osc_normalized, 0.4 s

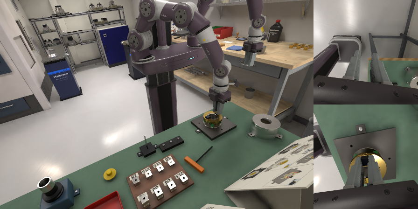R 417 35 929, 1 1 -100, 100 1 1, 15. L 295 388 1059, 0 0 -100, 99 -17 0, 24. Base. Camera 874 -485 1420, -78 32 -54, 45 89 -12

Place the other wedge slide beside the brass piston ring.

[-0.016, -0.001, 0.000, 0.000, 0.000, 0.000, 0.85, 0.002, 0.000, -0.001, 0.000, 0.000, 0.000, 0.49, 0.000, 0.000, 0.000]
